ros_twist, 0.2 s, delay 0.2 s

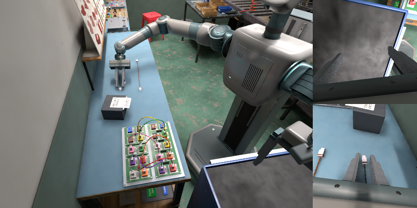R 599 -476 825, 36 74 -57, 90 -44 0, 27. L 453 398 1064, 0 0 -100, 0 -100 0, 128. Base. Camera 805 403 1509, -33 -63 -70, -88 47 -1

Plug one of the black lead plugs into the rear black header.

right_twist: {linear: {x: -0.001, y: -0.001, z: -0.002}, angular: {x: 0.00, y: 0.00, z: 0.00}}
right_gripper: {position: 0.027}
left_twist: {linear: {x: 0.000, y: 0.000, z: 0.000}, angular: {x: 0.00, y: 0.00, z: 0.00}}
left_gripper: {position: 0.128}
cmd_vel: {linear: {x: 0.000, y: 0.000}, angular: {z: 0.00}}
